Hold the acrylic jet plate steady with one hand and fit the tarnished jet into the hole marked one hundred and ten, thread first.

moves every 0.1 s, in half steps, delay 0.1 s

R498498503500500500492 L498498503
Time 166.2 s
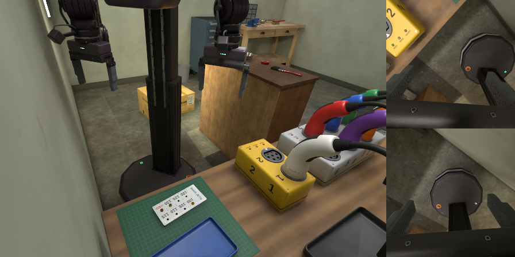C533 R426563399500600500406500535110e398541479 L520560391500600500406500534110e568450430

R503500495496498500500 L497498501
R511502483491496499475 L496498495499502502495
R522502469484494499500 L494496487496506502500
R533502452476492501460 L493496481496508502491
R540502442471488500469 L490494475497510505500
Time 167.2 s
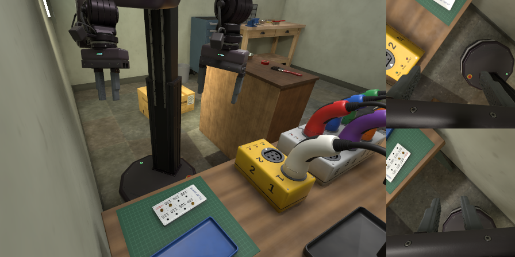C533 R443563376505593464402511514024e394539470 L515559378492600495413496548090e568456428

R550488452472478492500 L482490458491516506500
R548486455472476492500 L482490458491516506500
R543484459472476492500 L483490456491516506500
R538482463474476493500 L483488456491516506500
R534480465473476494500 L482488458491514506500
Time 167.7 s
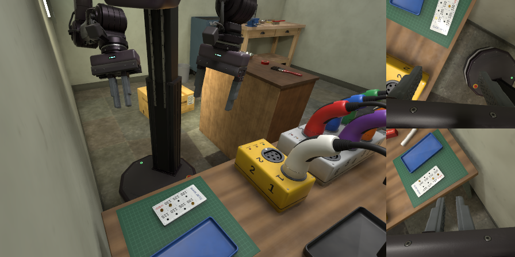C533 R457560362521580444402518489016e394537465 L511557365485598489422495562085e568463425

R528482468473476497500 L482488458491514506500
R523480472473476497500 L482488458491516503500
R519480474473476497500 L482488458491516503500
R518478476474476500500 L484488459490514505500
R517476478473478501500 L486488462491512503500
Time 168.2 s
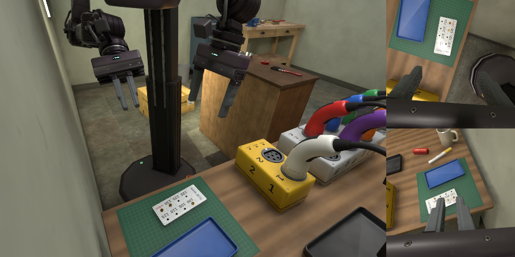C533 R464555353537563432408514463016e391536463 L506554352478596483432497573085e566472421

R514478483473478501500 L489490469493510503500
R510478485475480503500e479490481 L489492476493510503500
R509482489479484503500e483490482 L490492482493508503500
R506488494484488502500 L493492488496504502500
R503492499 L496496495
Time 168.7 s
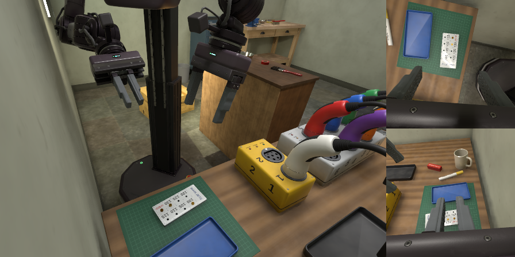C533 R468550348549549428417501445016e386534459 L504552344473594480439500579085e564477418

R501494503497498501500
hold
hold
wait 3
R497496505 L498496506
hold
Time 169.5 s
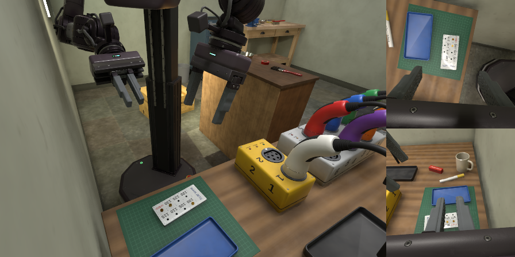C533 R468549347550547427418500443016e385534458 L503552343473594480439500579085e564478418

L498496506
hold
hold
R499500502
R499504502 L498504503
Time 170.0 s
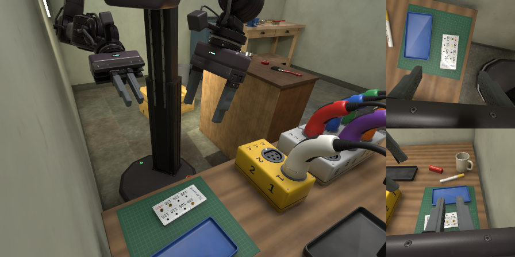C533 R468549348550547427418500443016e385534459 L503551344473594480439500579085e564478418

R500512504e502512497 L498512503e498518499
R500522504e502526497 L500522504e498530499
R498530503e502534497 L501530503e498538499
R499536502e502536497 L499538502e497542498
R499546502e502538497 L499546502e497548498
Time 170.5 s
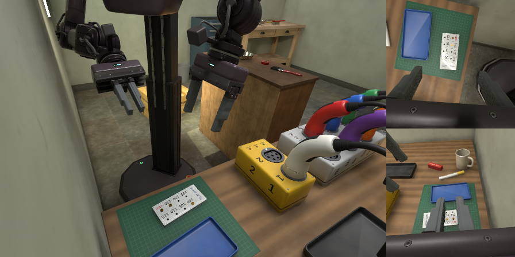C533 R468555348550547427418500443016e385539459 L503558344473594480439500579085e564483418

R498546503e502540497 L498544503e498548499
R498542503e501540498 L500542504e498546499
R500538504e502538497 L500538504e498544499
R500538504e502538497 L500538504e498544499
R499538502e502538497 L498538503e497546498
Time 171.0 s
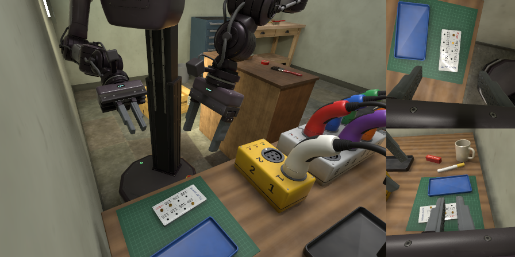C533 R468568348550547427418500443016e385550459 L503571344473594480439500579085e564494418

R499536502e502538497 L498536503e497546498
R499536502e502538497 L499536502e498544499
R498536503e502538497 L501536503e498544499
R498538503e502538497 L500538504e498544499
R500536504e502538497 L500536504e498544499
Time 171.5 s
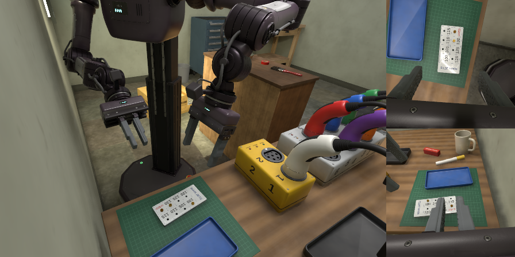C533 R468579348550547427418500443016e385561459 L503582343473594479439500579085e564506418

R501538503e502538497 L499536502e497544498
R499538502e504538498 L499538502e497544498
R499536502e502538497 L498536503e498544499
R498538503e502540497 L500538504e498546499
R498540503e501540498 L500540504e498546499
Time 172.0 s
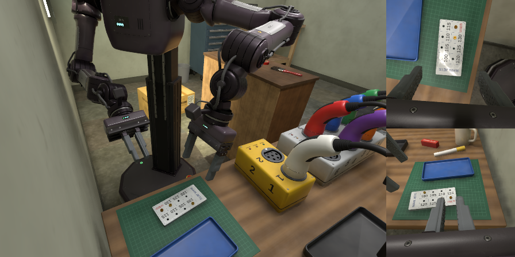C533 R468590347550547427418500443016e385572459 L503593344473594480439500579085e564517418

R498538503e502540497 L499536502e498544499
R499538502e502540497 L499538502e497546498
R499538502e502540497 L499540502e498546499
R501536503e502540497 L498538503e498546499
R501530503e502538497 L500530504e498544499
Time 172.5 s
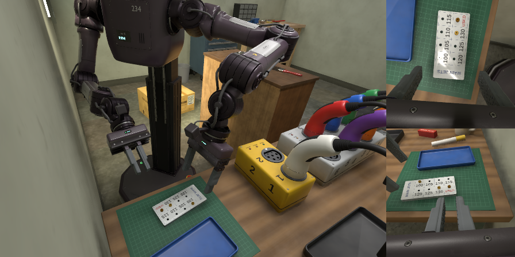C533 R468602348550547427418500443016e385584459 L503605343473594480439500579085e564528418

R498522503e502534497 L500522504e498538499
R498512503e502520497 L499510502e498524499
L499502502
hold
hold
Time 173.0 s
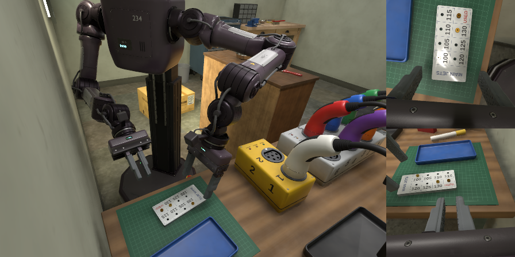C533 R468606348550547427418500443016e385591458 L503609344473594480439500579085e564535418

hold
hold
L501512503498500499495
L501526503498500499493
L501534503
L501534503
